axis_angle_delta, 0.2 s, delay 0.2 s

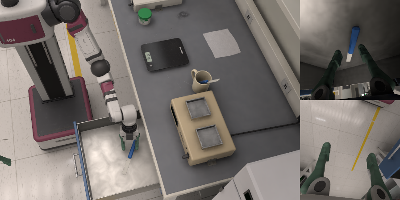R 562 -212 218, 0 0 -100, 0 100 0, 100. L 554 353 42, 40 -8 -91, 20 98 0, 46. Camera 1093 244 1530, -45 16 -88, 26 96 4

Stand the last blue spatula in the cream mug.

right position: 0.0 0.0 0.0
left position: 0.4 1.2 -2.5; rotation: 0.73 -0.58 0.36 0.2
